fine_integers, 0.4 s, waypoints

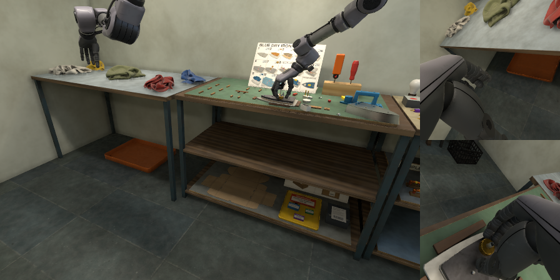R 168 -386 832, 1 -1 -100, 47 88 -1, 31, tips 15 24 124, 23 70 126, 5 69 125, -11 40 66, -27 38 59. L 593 424 985, 0 0 -100, -100 0 0, 96, tips 15 12 123, 26 -105 124, 5 -106 125, -16 -106 122, -40 -102 103. Base. Camera -694 491 1141, 80 -43 -43, -47 -88 1
16824,-38596,83248,7601,30318,-168,3078,1469,2393,12435,2253,6996,12570,500,6947,12499,-1129,4000,6625,-2704,3759,5921,59250,42420,98456,-22216,22206,3,9600,1504,1197,12309,2592,-10542,12444,500,-10618,12530,-1612,-10634,12168,-3972,-10202,10319,0,0,0

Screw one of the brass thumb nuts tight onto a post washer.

16846,-38493,83306,-1137,31345,4,3064,1483,2375,12432,2298,7024,12571,500,6976,12499,-1146,3990,6579,-2714,3778,5914,59225,42507,98483,-22215,22213,-2,9600,1500,1196,12309,2592,-10542,12444,500,-10618,12530,-1612,-10634,12168,-3972,-10202,10319,-1,0,0
